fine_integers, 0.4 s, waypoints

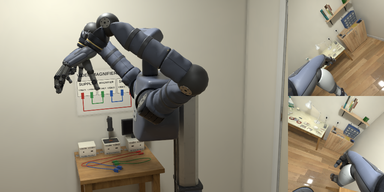R 378 18 634, -9 14 -99, 99 -4 -10, 11, tips 15 28 124, 15 65 125, 6 44 74, -10 40 66, -22 39 60. L 337 402 668, 0 0 -100, -100 0 0, 96, tips 15 12 123, 21 -106 124, 4 -106 125, -13 -107 122, -28 -104 102. Base. Camera 254 1545 880, -11 -97 -21, -99 12 -3
37843,1810,63382,-21571,-20542,-439,1126,1481,2800,12447,1524,6464,12544,607,4388,7427,-1002,3998,6619,-2174,3901,5968,33709,40239,66847,-22219,22200,-10,9600,1501,1198,12309,2112,-10565,12424,398,-10618,12530,-1256,-10691,12154,-2816,-10436,10223,0,0,0

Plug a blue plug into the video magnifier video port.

38359,2987,59503,-20242,-16446,-860,1123,1480,2800,12450,1503,6518,12551,596,4379,7358,-1005,4001,6630,-2152,3902,5974,33708,40225,66854,-22222,22191,-7,9600,1501,1197,12309,2112,-10565,12424,398,-10618,12530,-1256,-10691,12154,-2816,-10436,10223,1,0,4
